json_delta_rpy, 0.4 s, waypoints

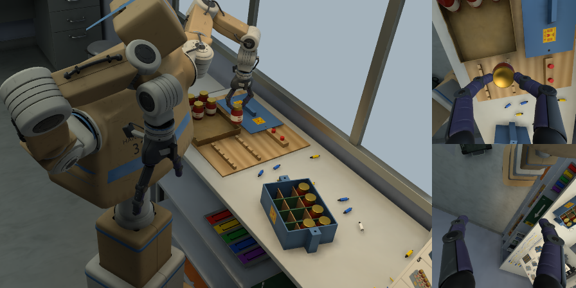R 266 -221 510, 0 0 -100, 0 100 0, 126, tips 0 -74 146, 0 74 147. L 0 652 187, -10 8 -99, 57 82 1, 34, tips 0 24 146, 0 -26 146. Base. Camera 741 -852 1222, -39 71 -59, 85 53 7

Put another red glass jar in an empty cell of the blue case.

{"right": {"position": {"x": 0.4, "y": -0.3, "z": -0.2}, "rotation": {"roll": 0.1, "pitch": 0.0, "yaw": 0.0}}, "left": {"position": {"x": 129.3, "y": -87.0, "z": -0.1}, "rotation": {"roll": -3.6, "pitch": -4.3, "yaw": 6.0}, "grip": 0.15, "thumb": {"thumb_x": 0.0, "thumb_y": -16.6, "thumb_z": -5.8}, "index": {"index_x": 0.0, "index_y": 25.0, "index_z": -9.0}}, "base": {"forward": 0.1, "left": -0.1, "turn_left": 0.0}}
